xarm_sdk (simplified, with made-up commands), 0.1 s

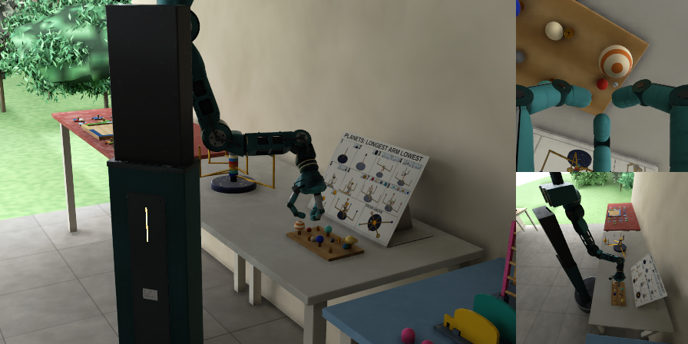R 198 -370 55, 0 0 -100, 70 71 1, 24, tips 0 -21 137, 17 10 137, -18 10 136. Base. Camera -1693 -825 769, 91 30 -28, 32 -95 0
arm.set_servo_cartesian([198.3, -370.0, 54.7, 179.7, 0.0, 135.5])
arm.set_gripper_position(140)
arm.move_thumb(0.0, -20.9, 136.6)
arm.move_index(17.5, 10.1, 136.5)
arm.move_middle(-17.5, 10.1, 136.4)
base.move(0.0, 0.0, 0.0)

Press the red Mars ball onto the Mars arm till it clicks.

arm.set_servo_cartesian([198.8, -368.8, 32.6, 180.1, -0.2, 132.0])
arm.set_gripper_position(141)
arm.move_thumb(0.0, -20.0, 135.8)
arm.move_index(18.0, 9.9, 136.7)
arm.move_middle(-18.0, 9.9, 136.5)
